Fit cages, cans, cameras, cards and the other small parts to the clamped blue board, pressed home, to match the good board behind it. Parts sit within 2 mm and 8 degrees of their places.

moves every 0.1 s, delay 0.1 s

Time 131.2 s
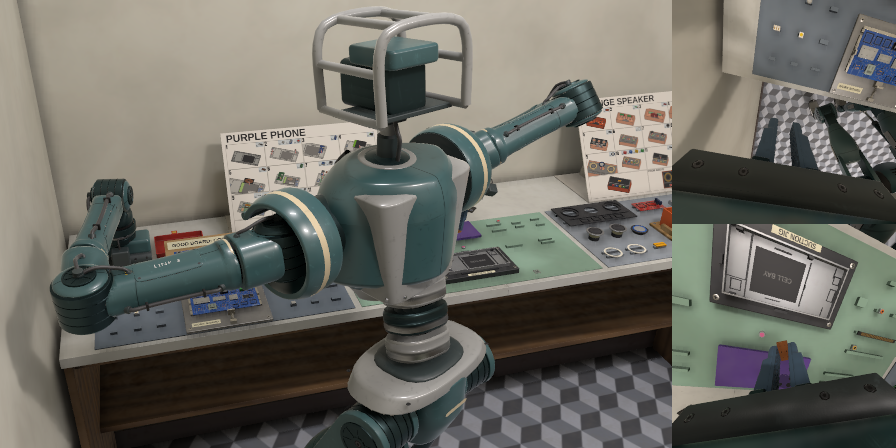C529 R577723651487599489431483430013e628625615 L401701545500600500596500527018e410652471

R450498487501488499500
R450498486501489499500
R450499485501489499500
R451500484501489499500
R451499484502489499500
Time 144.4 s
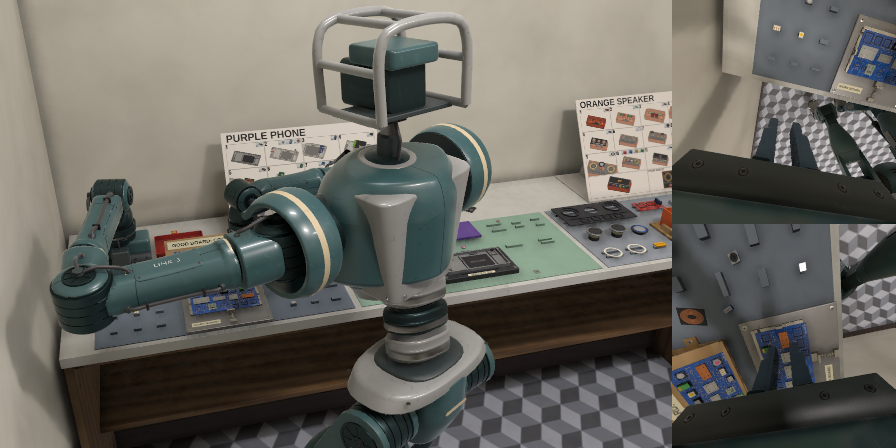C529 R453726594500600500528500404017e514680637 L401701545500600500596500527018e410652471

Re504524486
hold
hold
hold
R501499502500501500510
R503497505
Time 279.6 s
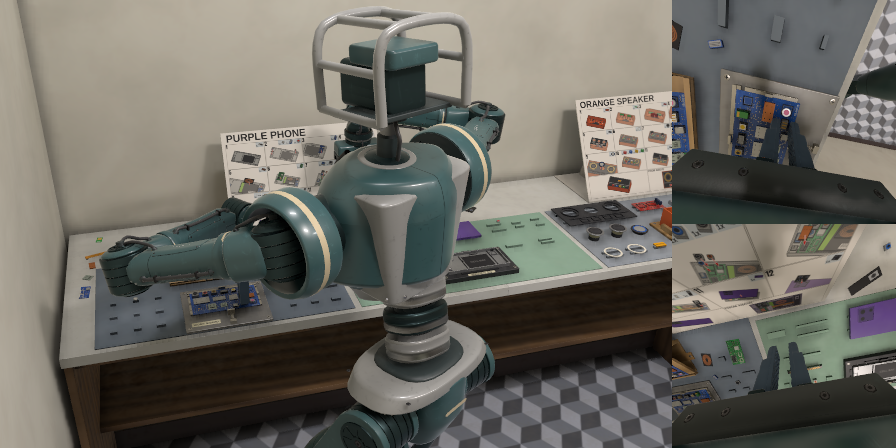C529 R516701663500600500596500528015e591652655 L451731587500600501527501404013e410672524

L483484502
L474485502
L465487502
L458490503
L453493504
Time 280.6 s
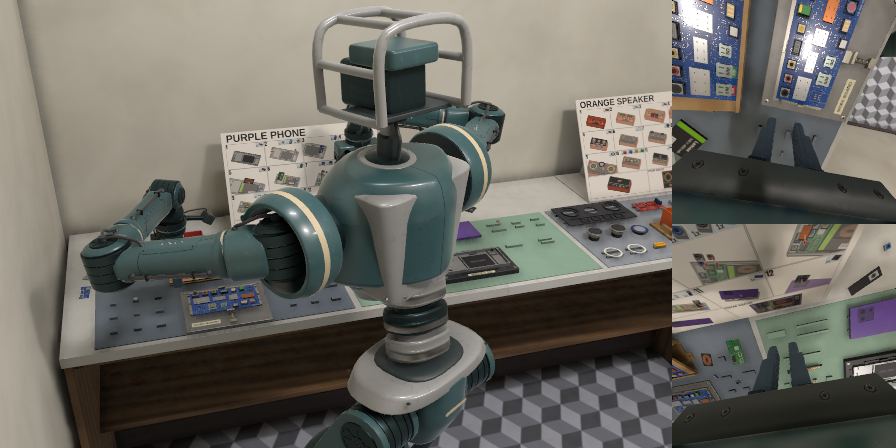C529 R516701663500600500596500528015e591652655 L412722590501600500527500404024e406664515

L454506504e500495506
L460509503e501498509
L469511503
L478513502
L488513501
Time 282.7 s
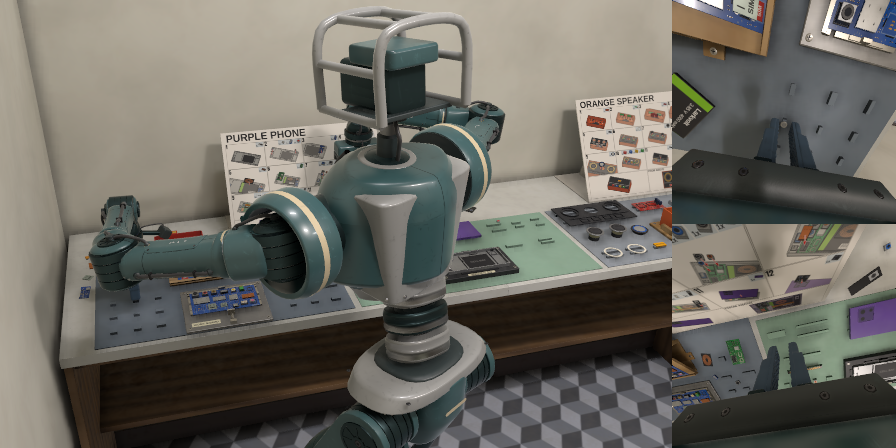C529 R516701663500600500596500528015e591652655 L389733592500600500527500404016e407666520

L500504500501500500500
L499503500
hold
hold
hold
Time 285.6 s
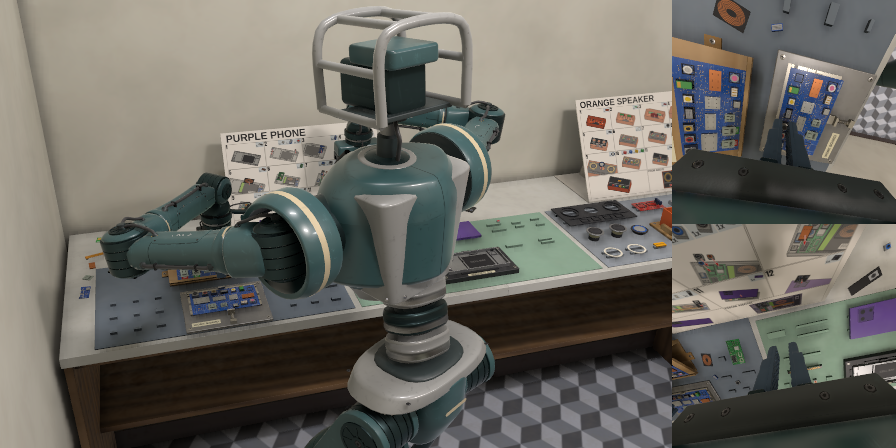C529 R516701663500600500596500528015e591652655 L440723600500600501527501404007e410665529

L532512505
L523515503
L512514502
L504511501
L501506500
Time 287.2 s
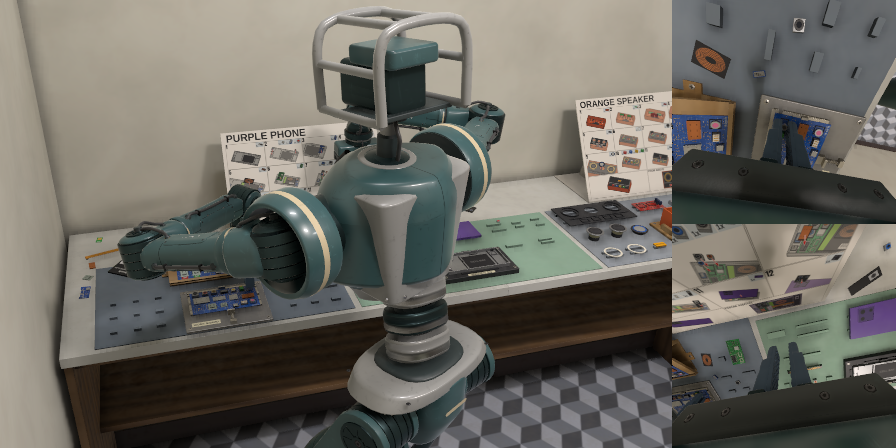C529 R516701663500600500596500528015e591652655 L453731601500600501527501404007e415671536

L500505500
L500504500
L500503500
L500503500
L500504500
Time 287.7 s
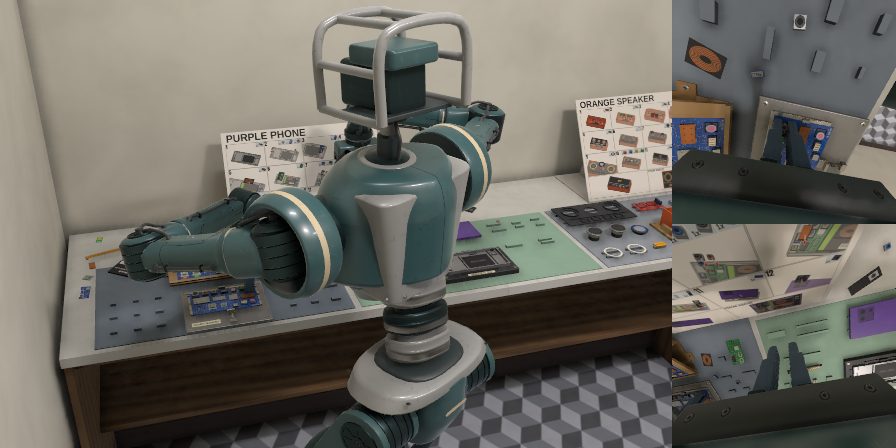C529 R516701663500600500596500528015e591652655 L453733601500600500527500404007e415672536

L500504500
L500504500
L500503500
L500502500
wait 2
L500502500500500500510
L500502500500500500505
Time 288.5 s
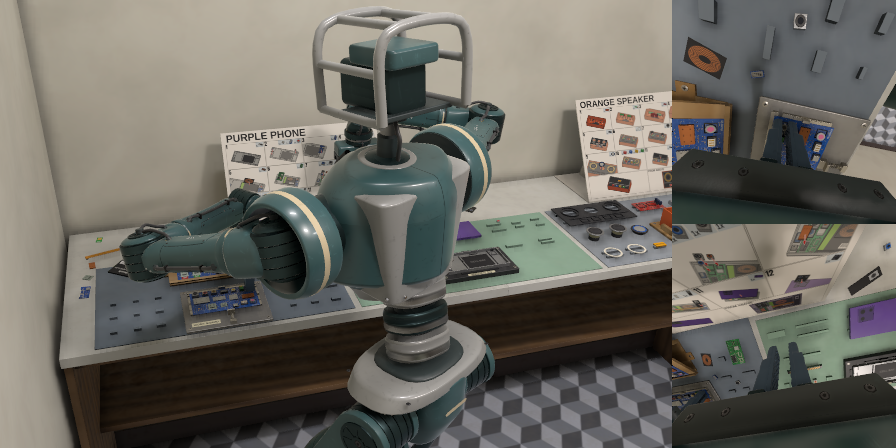C529 R516701663500600500596500528015e591652655 L453733602500600500527500404007e415673536

L500502500
hold
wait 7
L500499500
L500496500
L500491500
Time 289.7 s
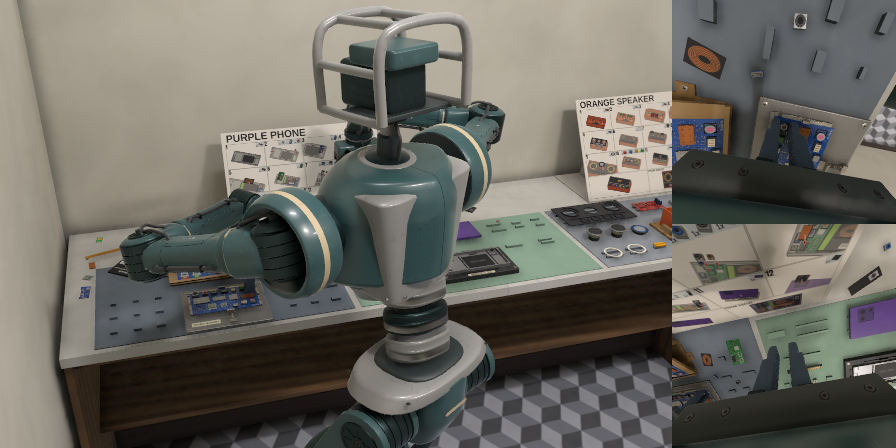C529 R516701663500600500596500528015e591652655 L453733601500600500527500404013e415672536

L500486500
L500480500
L500477500
L500480500
L500486500
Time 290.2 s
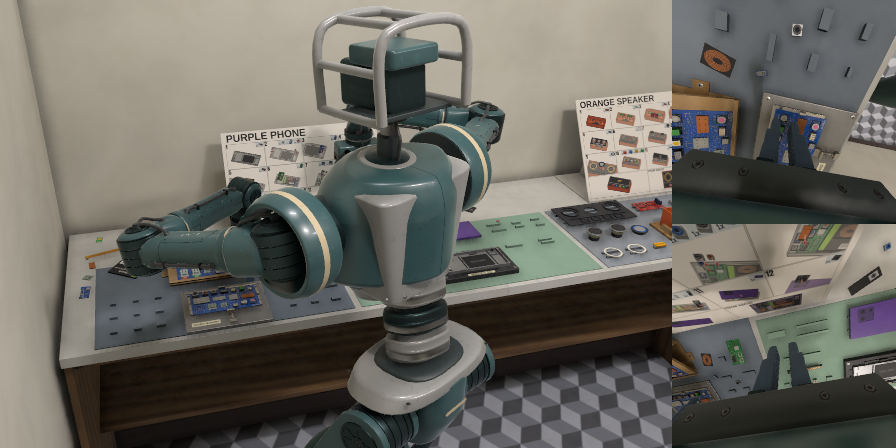C529 R516701663500600500596500528015e591652655 L453725601500600500527500404012e414669537

L500493500
hold
hold
L500500500
B500500499
B502501492
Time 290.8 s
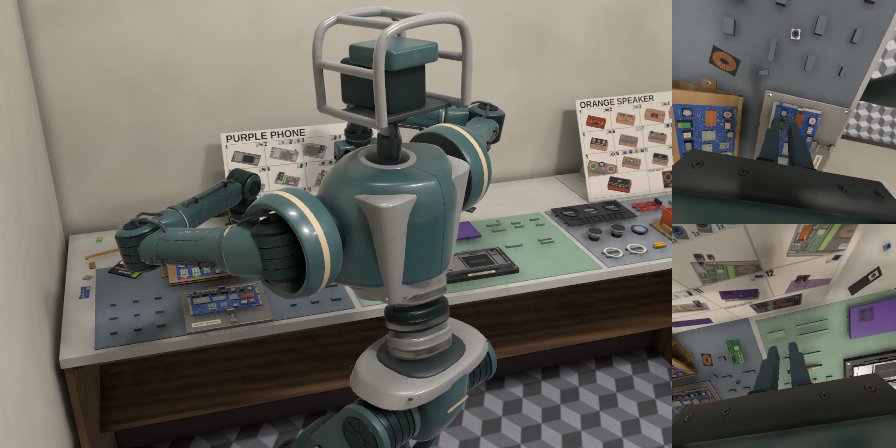C529 R516701663500600500596500528015e591652655 L453721601500600500527500404012e414667537

B506501479
B510502464
B514502451
B517503440
B519503432
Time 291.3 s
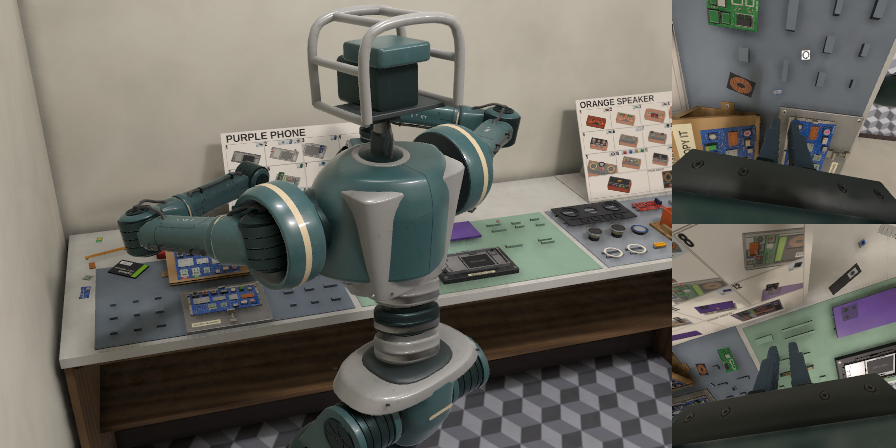C529 R528701667500600500599500516015e599652651 L458721613500600500515500401012e412667550

B520503428
B520503427
B519503428
B518502433
B516502442
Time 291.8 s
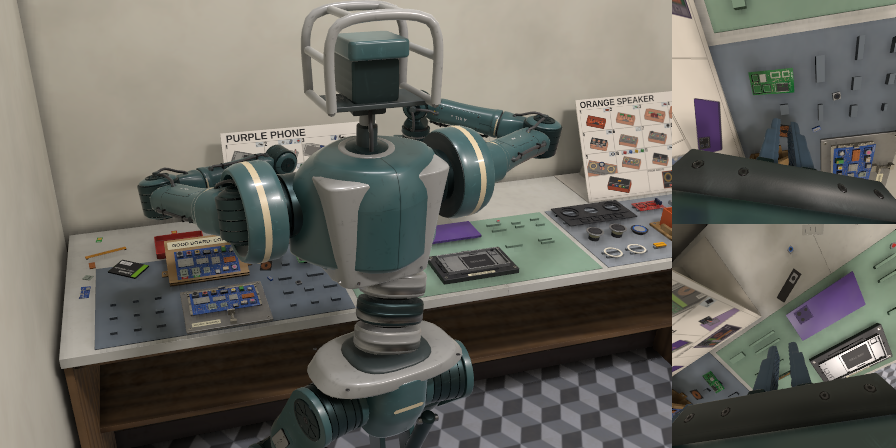C529 R555701669500600500599500489015e619652636 L473722636500600500489500401012e412667587

B513502453
B509502466
B505501481
hold
hold
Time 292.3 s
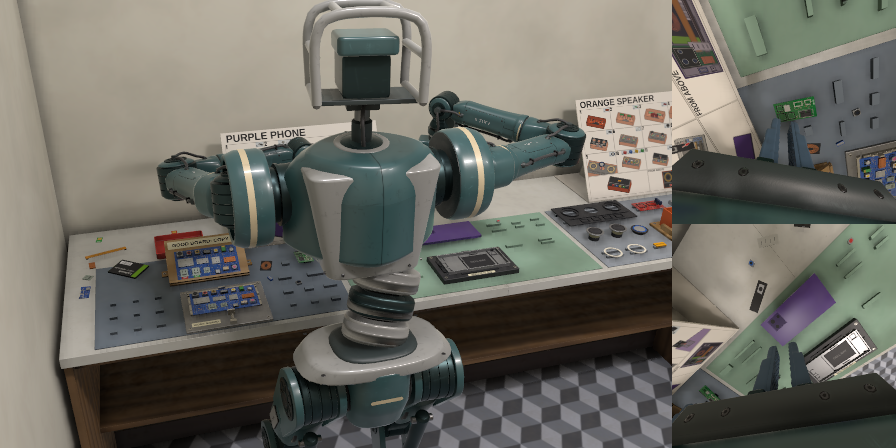C529 R568701668500600500597500476015e629652624 L483722646500600500476500403012e417667609

hold
hold
hold
L498500498500499500488
L495499496500498500500
L491499493500496500500
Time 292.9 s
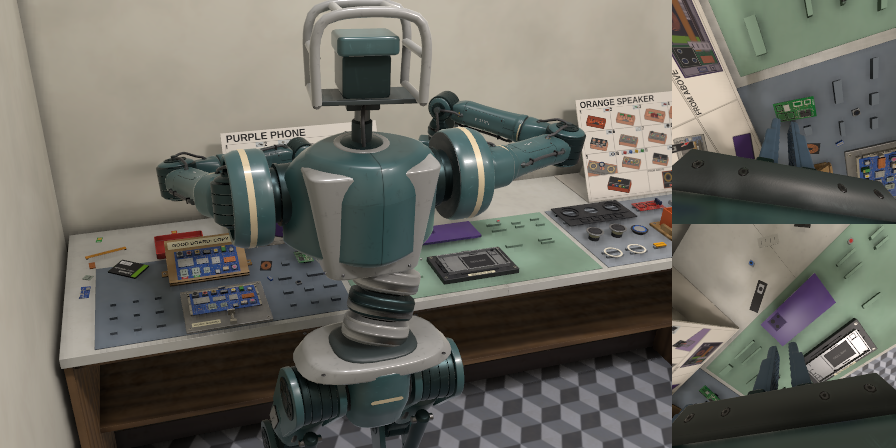C529 R568701668500600500597500477015e629652624 L482721645500600500476500403012e416667608

L486499490500493500500
L481499486500491500500
L476499482500489500500
L471500478500486500500
L466500475500484500500
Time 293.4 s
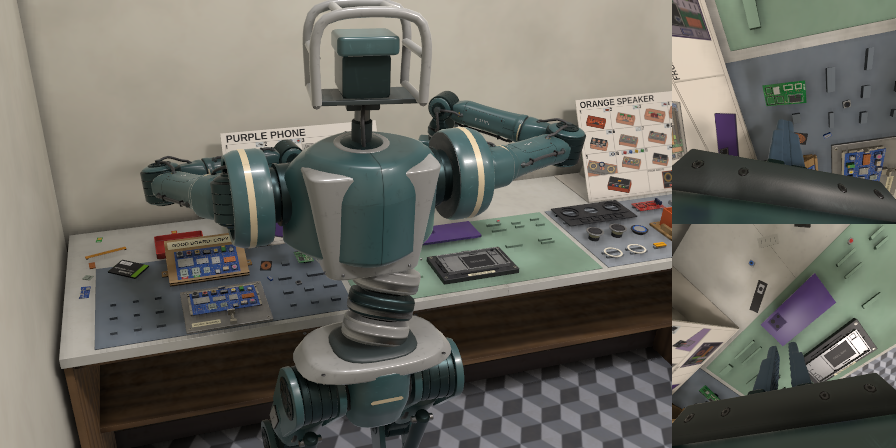C529 R568701668500600500597500477015e629652624 L474721639500600500490500401000e408668602

L462500472499483500500
L461500470499482500500
L461500471500481501500
L460500471500481501500
L459501472499482500500
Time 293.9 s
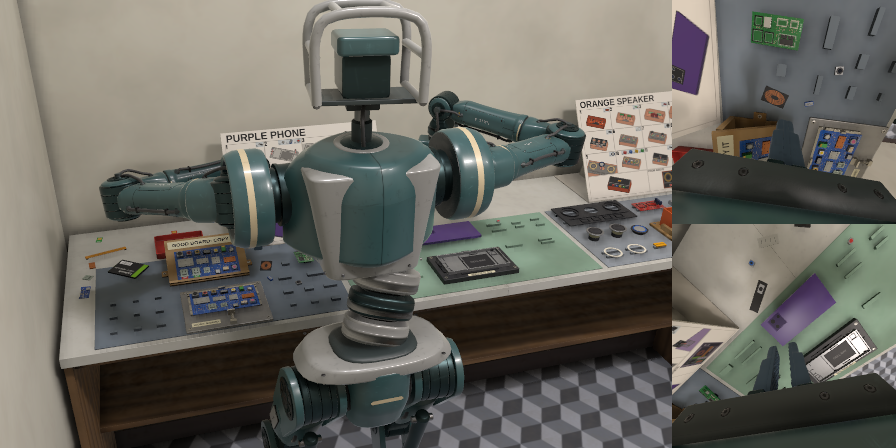C529 R568701668500600500597500477015e629652624 L454721624500600501522501402000e391667582

L458501473499482500500
L457501475500481500500
L456502476500481500500
L455503478499482500500
L455503482499482501500
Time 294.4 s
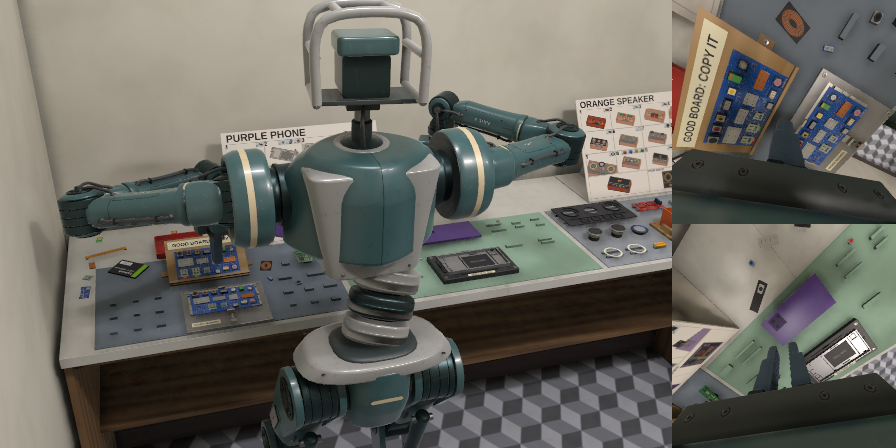C529 R568701668500600500597500477015e629652624 L431722610500600501554500416000e381660554

L453503487500481501500
L452504492500481500500
L451506500500482500500
L453507510500482501500
L458507520500482501500
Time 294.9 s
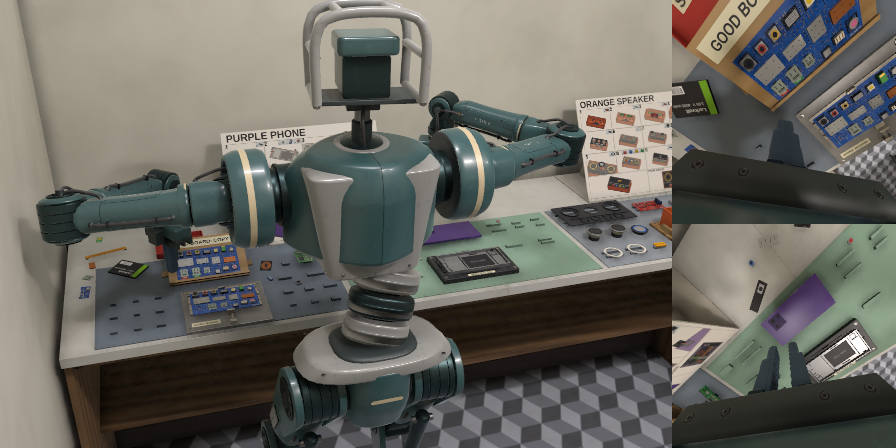C529 R568701668500600500597500477015e629652624 L406724604500600500579500439000e381653535

L463508529500482500500
L467508536500485500500e499510531
L472508541500489501500e500509536
L478506541500494501500e502510538
L484506538
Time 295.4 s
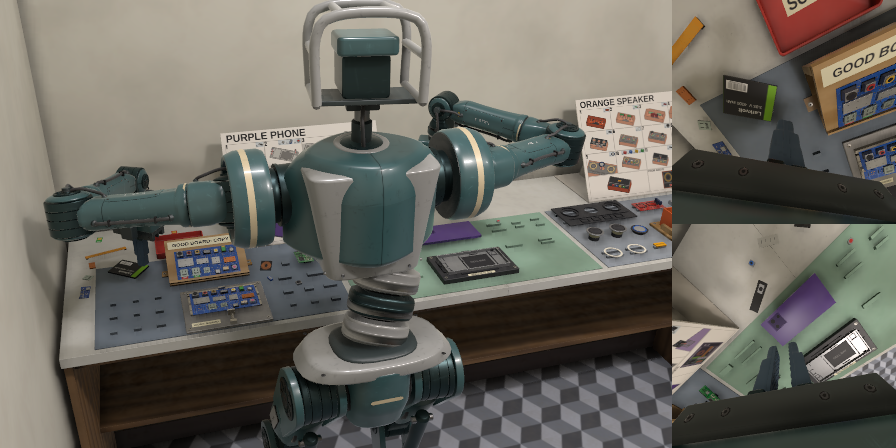C529 R568701668500600500597500477015e629653624 L387728620500600500593500464000e380657547

L489505533
L492504527
L495503517
L497503509
L499503504
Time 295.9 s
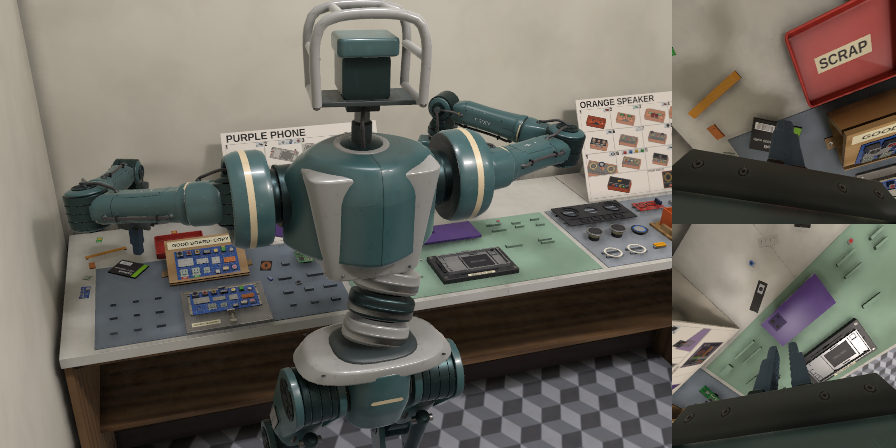C529 R568701668500600500597500477015e629653624 L381730636500600499594500466000e383661562

hold
L500500500
hold
hold
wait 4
L501505500
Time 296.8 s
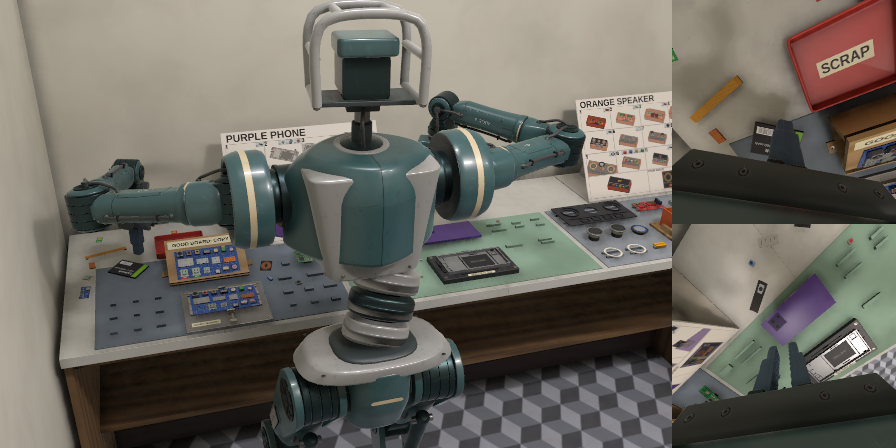C529 R568701668500600500597500477015e629653624 L381731637500600500594500465000e383662563

L502510499
L502510499
L501507500
L500506500
L500505500
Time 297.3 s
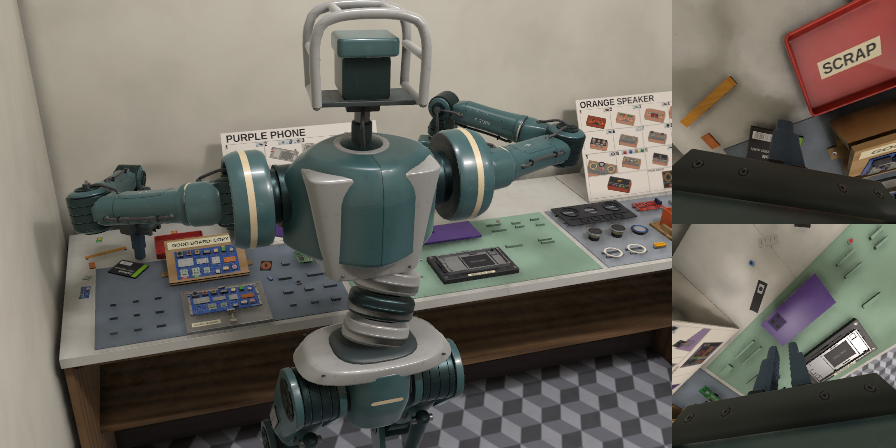C529 R568701668500600500597500477015e629653624 L381735637500600500594500465000e383663563

L500504500
L500503500
L499502499
L499501498
L499500496
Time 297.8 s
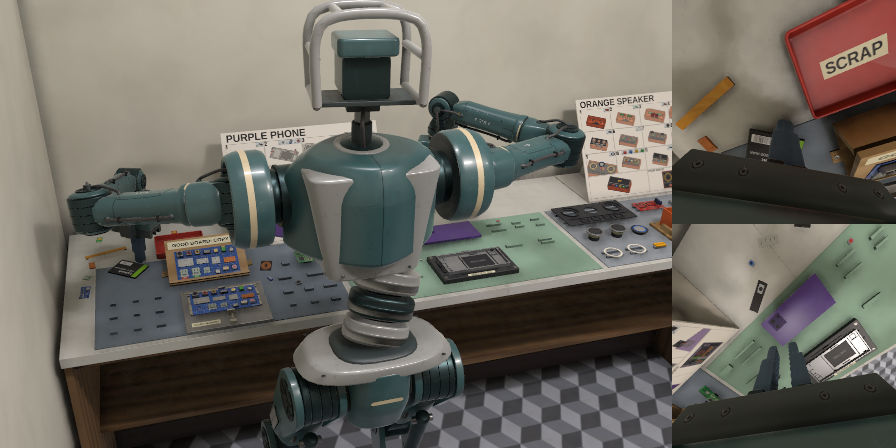C529 R568701668500600500597500477015e629653624 L381737636500600500594500465000e383664563

L498500495
L498500494
L498500494
L498500493
L497500493
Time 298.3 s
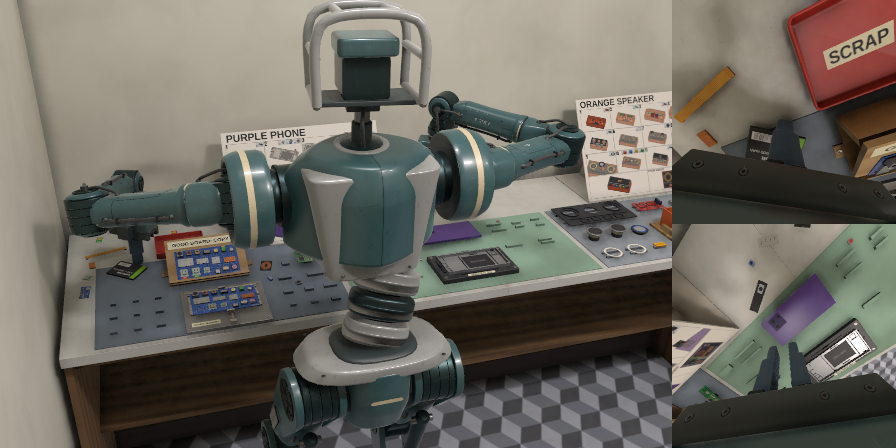C529 R568701668500600500597500477015e629653624 L380737634500600500594500465000e383663561

L497500494
L498500495
L498500495
L498500495
L499500497
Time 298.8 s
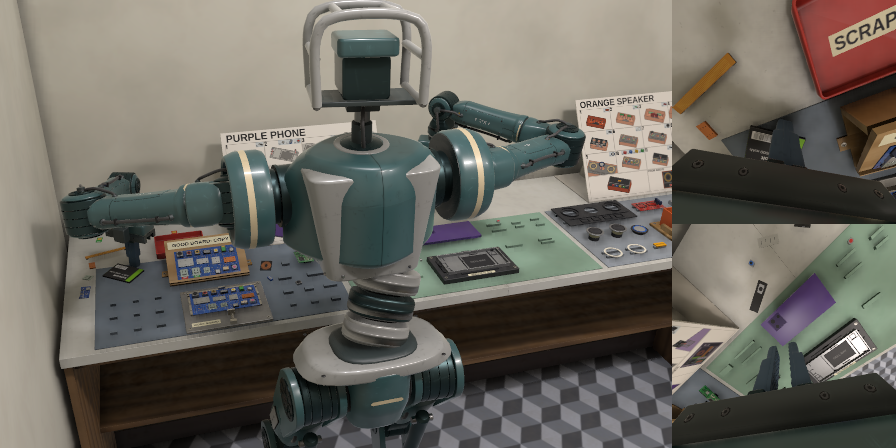C529 R568701668500600500597500477015e629653624 L379737631500600500594500466000e382663558

hold
L501499501
L501498502
L501495503
L500493502
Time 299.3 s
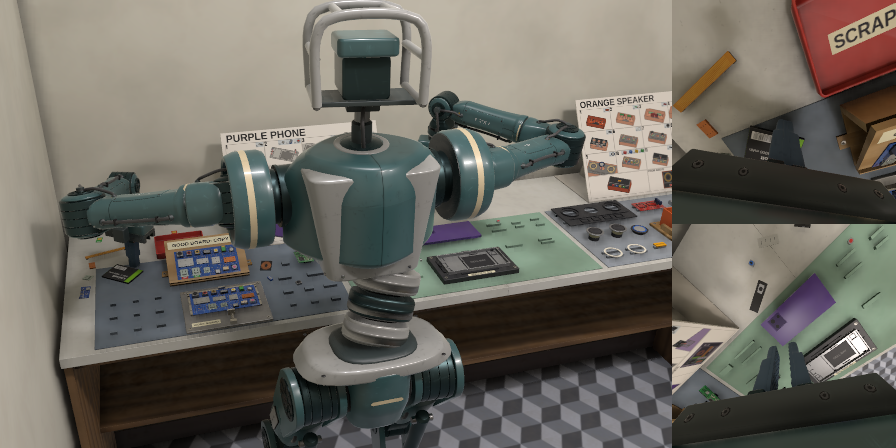C529 R568701668500600500597500477015e629653624 L379736631500600500594500465000e382662558

L500495501
L500498500
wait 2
L500498501
L500496501501498500522
L499493502502496499500
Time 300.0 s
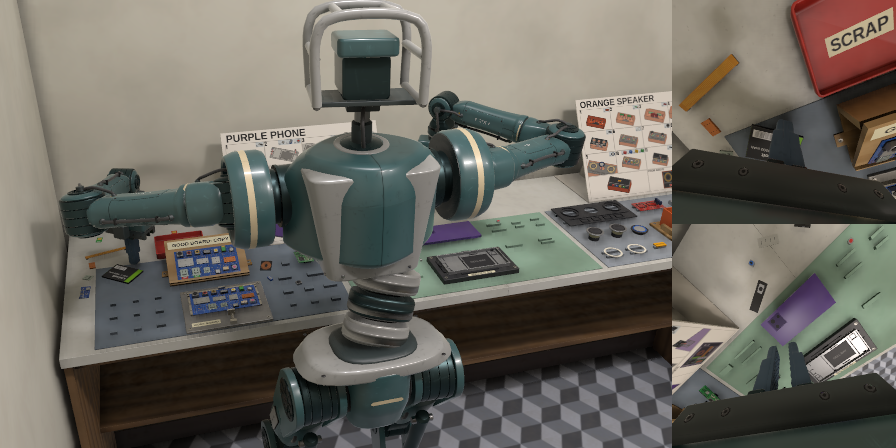C529 R568701668500600500597500477015e629653624 L379734631500600500594500465000e382662558

L497490503503494499500
L494488507504492499500
L491487511505491499500
L486488516506489499500
L483489520507487499500
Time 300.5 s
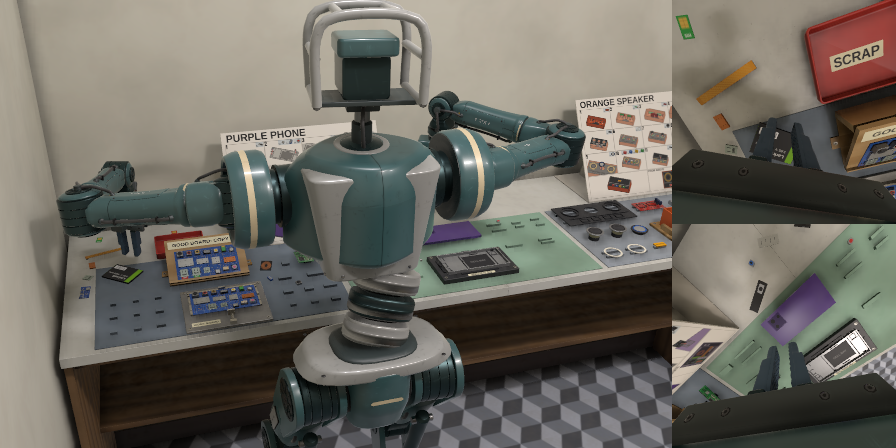C529 R568701668500600500597500477015e629653624 L377729634501600506597500477022e381661557

L480492522508485499500
L478494524508484499500
L477496525508484500500
L477498526508484501500
L477500525508484502500e505501514
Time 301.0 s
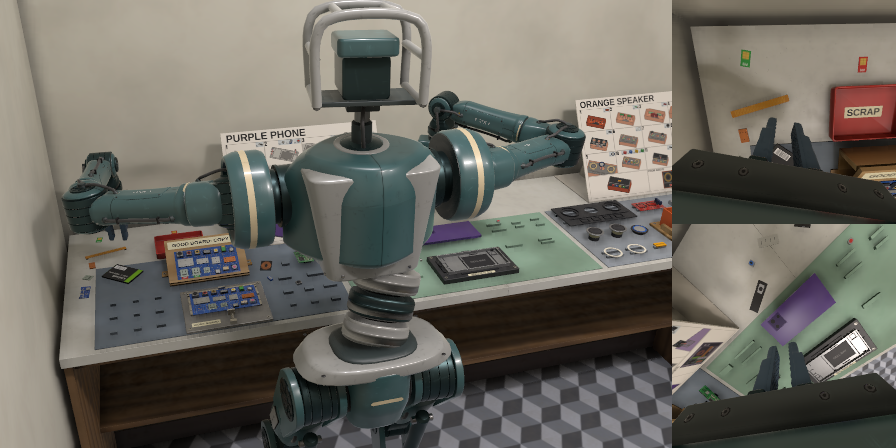C529 R568701668500600500597500477015e629653624 L365724647499598521600500507022e383662564

L477501524508485502500e505501516
L476502524509485502500e505503518
L476504524508484503500
L479506521507485503500
L482508518507487503500
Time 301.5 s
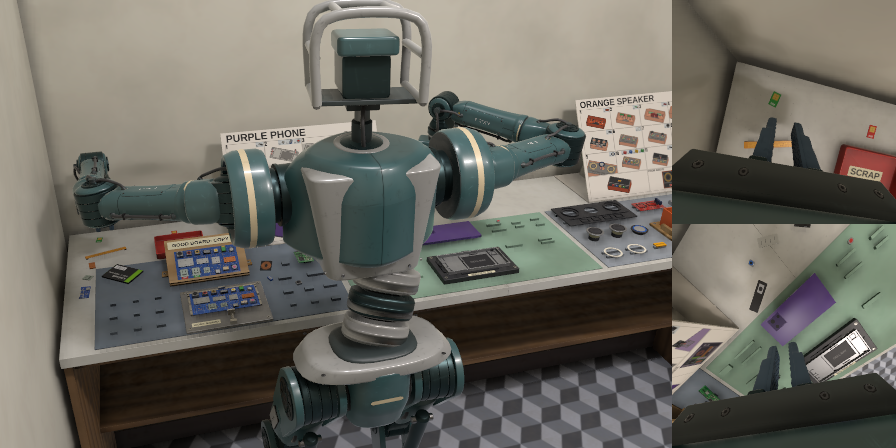C529 R568701668500600500597500477015e629652624 L353725659489594532595500532022e386663571

L486510513506490503500
L491511509504492503500
L496510504502495502500
L498508501501497501500
L499504500
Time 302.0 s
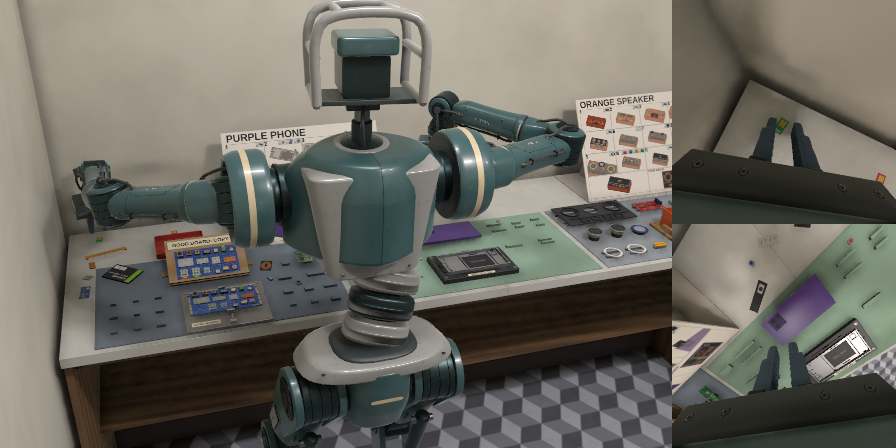C529 R568701668500600500597500477015e629652624 L347730665479590537587500548022e389667577

hold
hold
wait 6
L500500500501500500478
hold
hold
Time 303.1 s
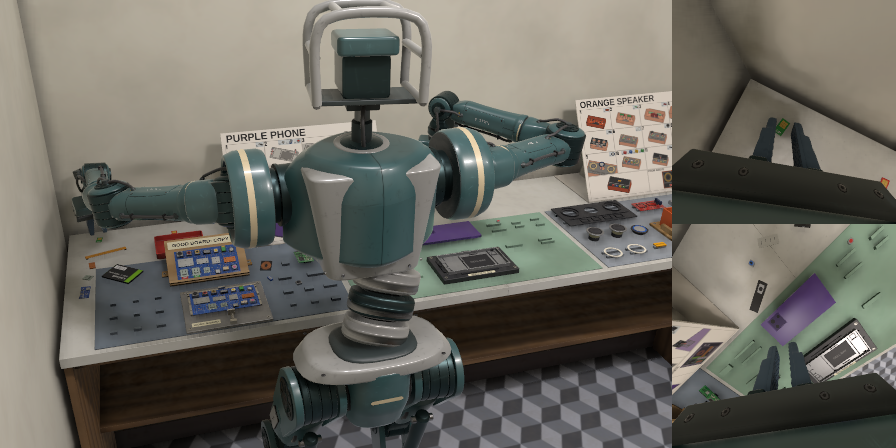C529 R568701668500600500597500477015e629652624 L347731665478590538587500549020e389667577

hold
hold
hold
L500503500
L499506501
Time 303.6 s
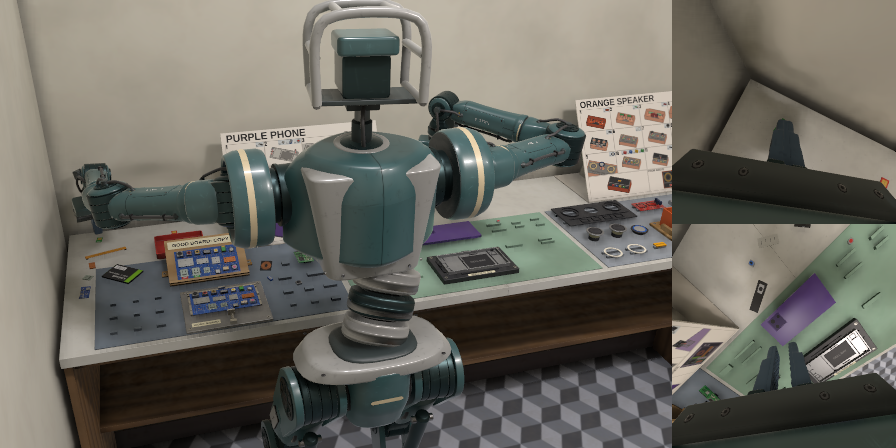C529 R568701668500600500597500477015e629652624 L347732665478590538587500549000e389667577

L499508502
L498508503
L498506503
L499505502
L500504501
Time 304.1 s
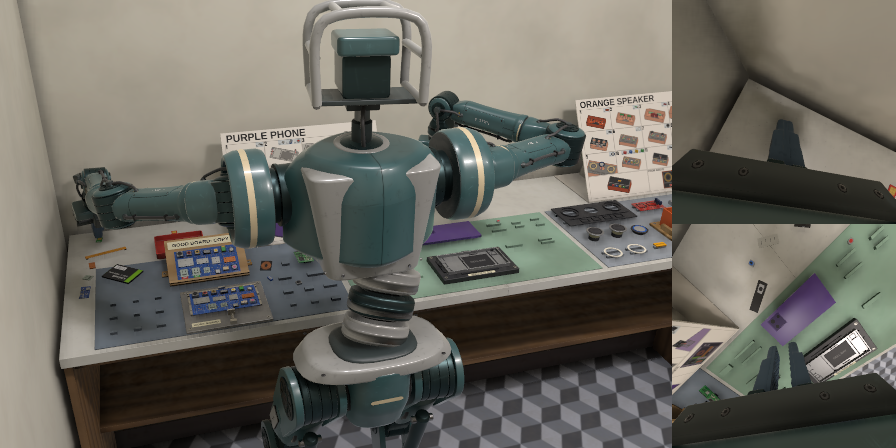C529 R568701668500600500597500477015e629652624 L346735666478590538587500549000e391669579

L499504501
L499503500
L500503500
hold
hold
hold
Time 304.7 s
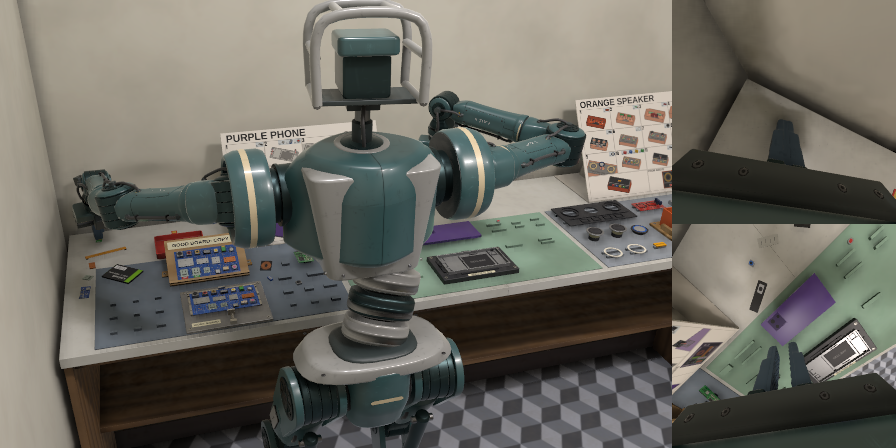C529 R568701668500600500597500477015e629652624 L346736667478590539587500550000e392670581

hold
L502503500
L504504500
L509504500
L514504500
L517504500499500499500
L517504500498500498500
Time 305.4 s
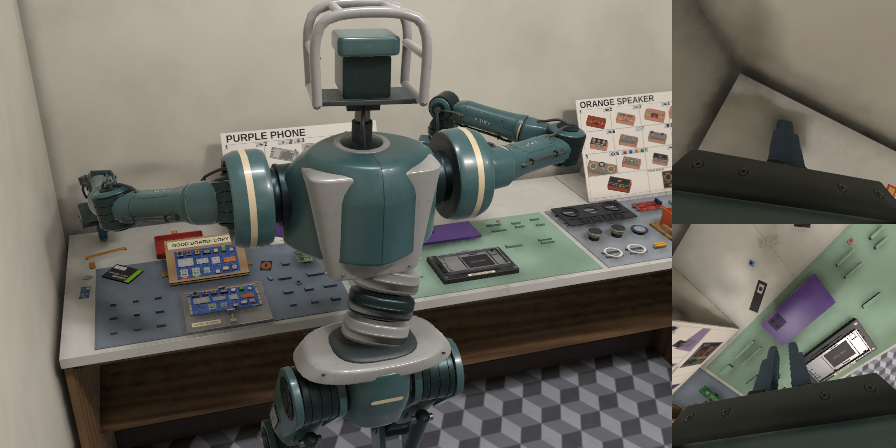C529 R568701668500600500597500477015e629652624 L350736667478590539587500550000e391670579

L517504500497500498500
L517504500496500498500
L517504499496500498500
L517504500496499497500
L516504499497496497500
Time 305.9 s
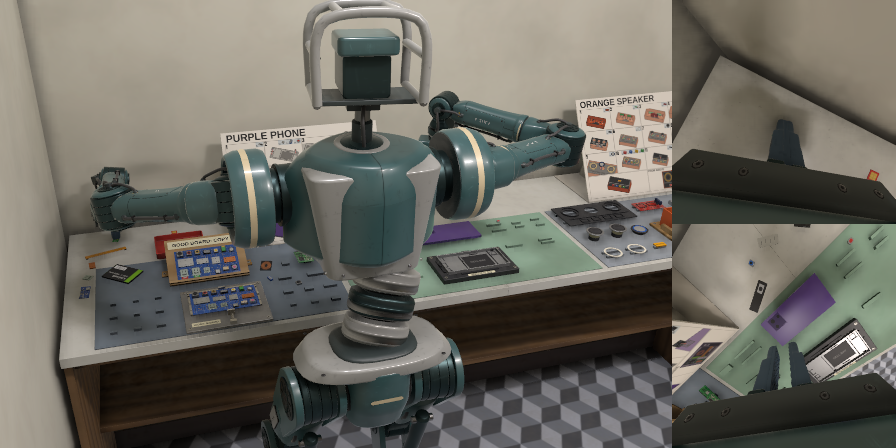C529 R568701668500600500597500477015e629652624 L358736667480592534587500550000e390669578

L517504499497493498500e501498503
L516504497496489498500e502498504
L516504497496486497500e503499505
L515504496497484497500e502499504
L515504494497483497500
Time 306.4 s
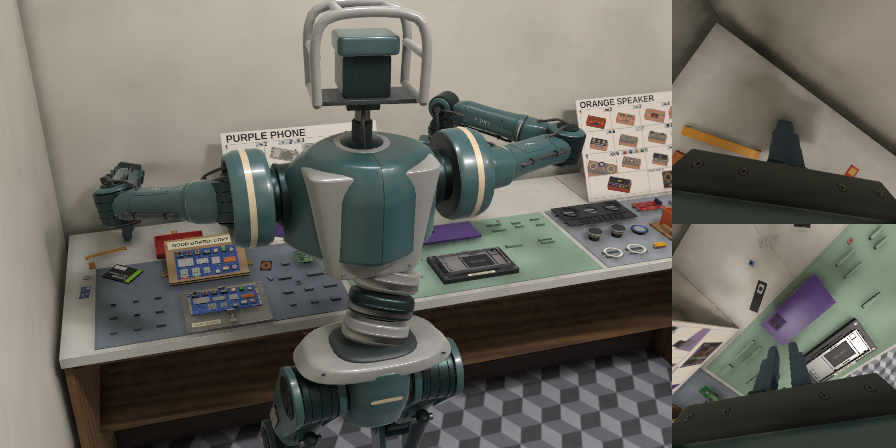C529 R568701668500600500597500477015e629652624 L366737666479594526576500565000e391668580

L514504492497483497500
L512504491497482497500
L511504489498482497500
L510504487498482497500
L508504485498482497500
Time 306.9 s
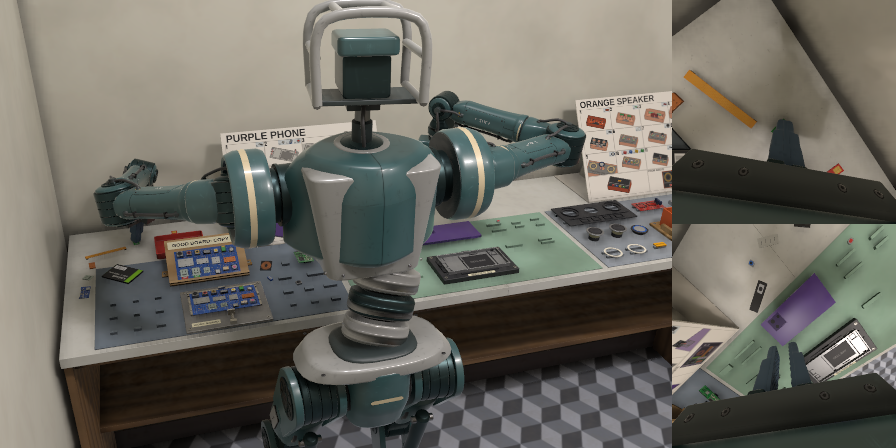C529 R568701668500600500597500477015e629652624 L372737662477596515552499585000e391668580

L507504485498482496500
L506504484498483496500
L506504483498485496500
L505504482498488496500
L504504482498491497500
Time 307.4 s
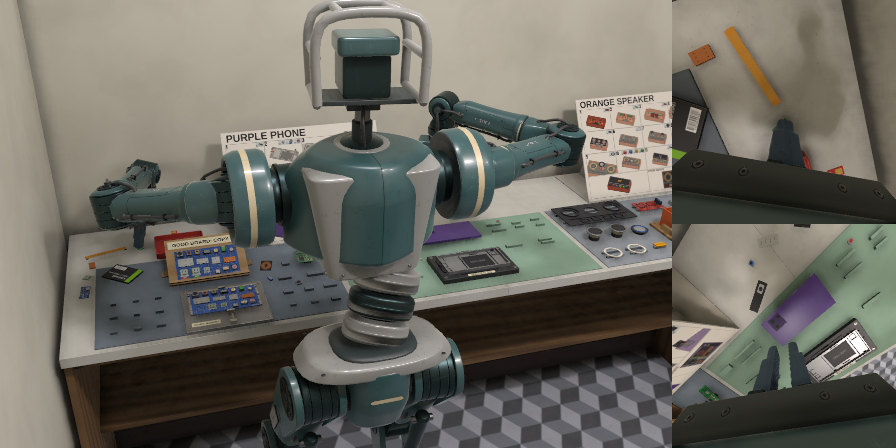C529 R568701668500600500597500477015e629652624 L376737654480598507525499597000e390668577

L503504486499495497500
L502504490499497498500
L501504494
L500503497
L500500498
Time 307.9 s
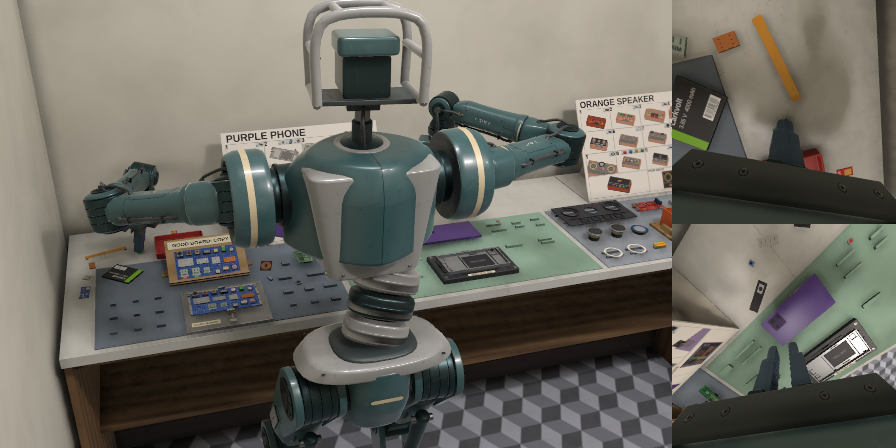C529 R568701668500600500597500477015e629652624 L377737650483598504518499598000e388668573

L500495498
L499489499e497491499
L500485500500500500519e497490499
L500488501
L500493500
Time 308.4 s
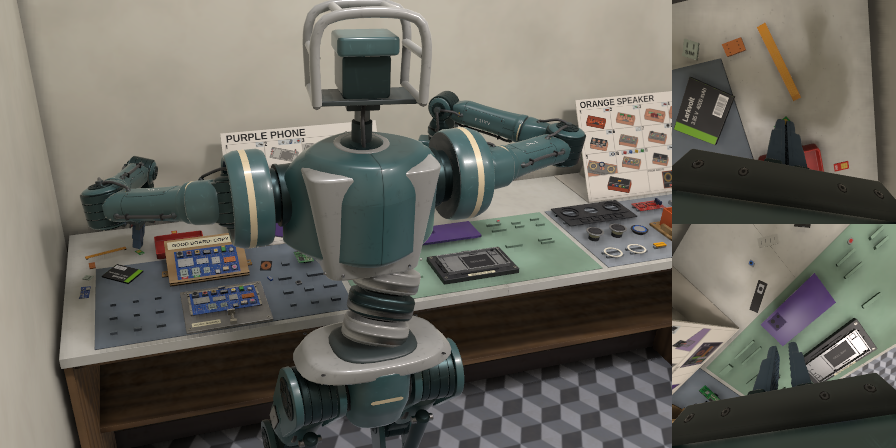C529 R568701668500600500597500477015e629652624 L377732649483598504518499598010e387665573

hold
L500499500
hold
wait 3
L500499500500501500500
L500498500500502499503
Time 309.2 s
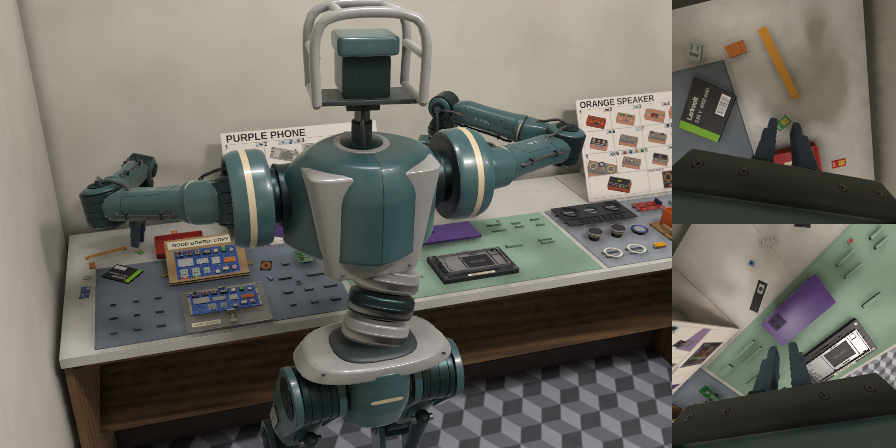C529 R568701668500600500597500477015e629652624 L377731649483598504518499598019e387665573

L500495501500504499500
L501494502500506500500
L503492505500509500500
L505492507500511500500
L507492511500513500500
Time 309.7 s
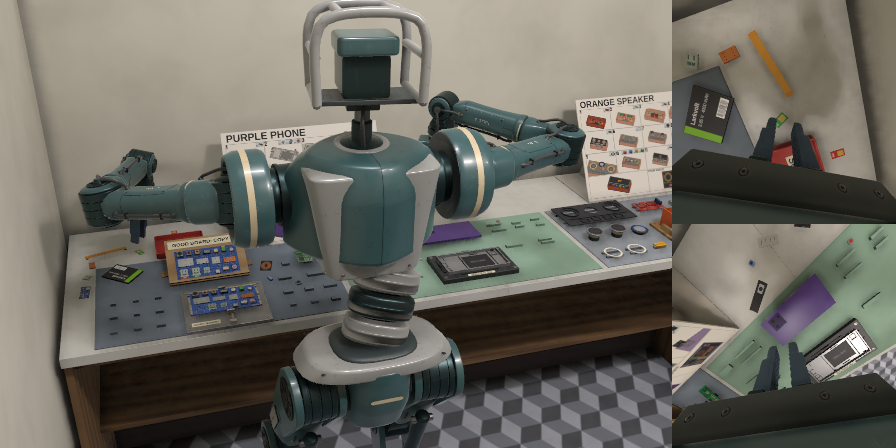C529 R568701668500600500597500477015e629652624 L377728651484599506529499596022e386664573

L509493514500515500500
L510494516499517500500
L512496517499517499500
L512497518500517499500
L511498518500518500500
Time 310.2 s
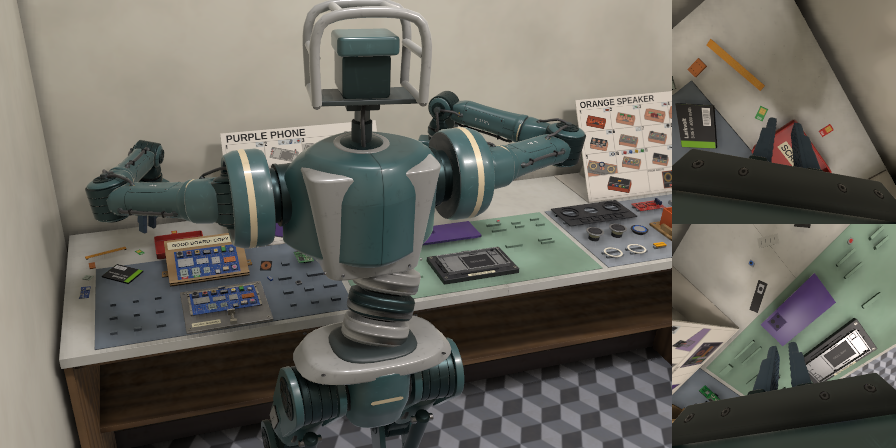C529 R568701668500600500597500477015e629652624 L383725658487599509555500583022e388664578

L511499518500518500500
L512500517500518500500
L512502517500518500500
L512503517500518500500
L511504517500517500500
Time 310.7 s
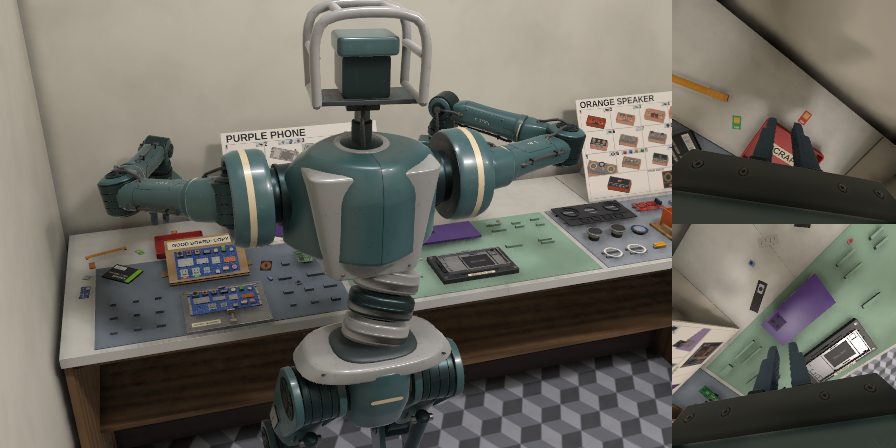C529 R568701668500600500597500477015e629652624 L389725668490599513580500560022e392665585

L511505517500517500500
L510507514500516500500
L508509511500514500500
L505510508500512500500
L503509505500509500500
